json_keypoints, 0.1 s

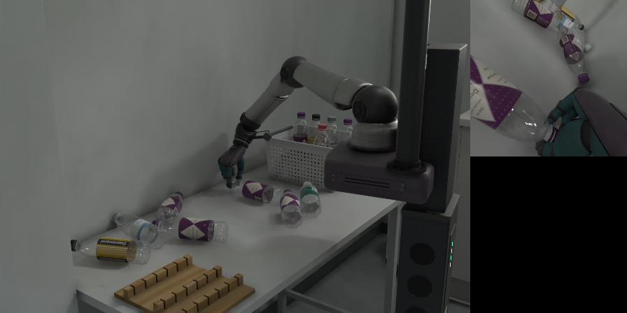R 608 -217 788, 0 0 -100, 24 97 0, 10, tips 15 28 124, 15 64 125, 7 44 67, -10 40 59, -21 39 53. Base. Camera -303 1418 1453, 46 -84 -29, -88 -48 -2
{"arm": {"points": [608.1, -217.0, 907.7, 604.2, -231.5, 787.7, 611.4, -202.2, 787.7], "thumb": [15.0, 28.4, 124.4], "index": [15.1, 63.6, 125.3], "middle": [6.5, 43.6, 67.1], "ring": [-9.5, 40.1, 58.6], "little": [-21.1, 39.4, 53.3]}, "base": [0.0, 0.0, 0.000]}

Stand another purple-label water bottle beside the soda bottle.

{"arm": {"points": [600.7, -214.5, 929.7, 598.0, -224.1, 809.7, 602.7, -204.6, 809.7], "thumb": [16.0, 33.4, 123.4], "index": [16.1, 58.6, 124.3], "middle": [6.5, 44.6, 65.2], "ring": [-9.6, 41.0, 57.2], "little": [-20.7, 39.7, 52.4]}}
